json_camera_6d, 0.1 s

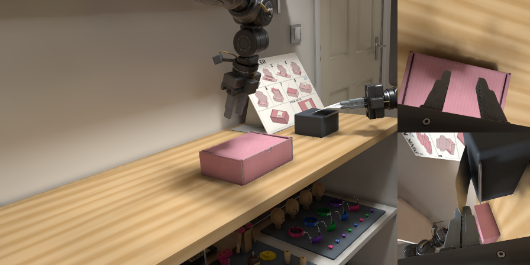R 491 -93 1273, -97 12 19, 16 96 24, 0. L 100 -59 1081, -17 85 50, 71 -25 66, 39. Base. Camera 384, -9 -96 -25
{"right": {"position": [0.491, -0.093, 1.273], "rotation": [0.153, -0.261, 0.953, 0.163, 0.958, 0.237], "gripper": 0.000}, "left": {"position": [0.100, -0.059, 1.081], "rotation": [-0.686, -0.468, 0.557, 0.707, -0.247, 0.662], "gripper": 0.039}, "base": [0.000, 0.000, 0.000]}

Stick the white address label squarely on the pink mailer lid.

{"right": {"position": [0.470, -0.106, 1.248], "rotation": [0.147, -0.260, 0.954, 0.162, 0.958, 0.236], "gripper": 0.000}, "left": {"position": [0.100, -0.059, 1.081], "rotation": [-0.686, -0.468, 0.558, 0.707, -0.247, 0.662], "gripper": 0.039}, "base": [0.000, 0.000, 0.000]}
